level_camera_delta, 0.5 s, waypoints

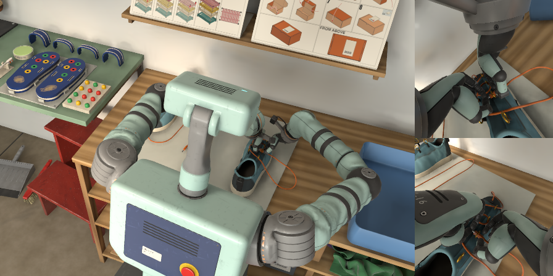R 250 1029 993, -58 75 -32, 19 51 84, 6, tips 15 26 91, 15 52 91, 5 37 62. L 226 1024 1004, 3 99 -13, -37 -11 -92, 0, tips 15 -32 90, 16 -44 92, 6 -37 53. Base. Camera 1123, 4 70 72, 100 -5 0

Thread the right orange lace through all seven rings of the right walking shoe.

R512496498505500512499t500500500i500500501m500500500 L490493504507500511500t501493496i502507495m500500500 B500500500
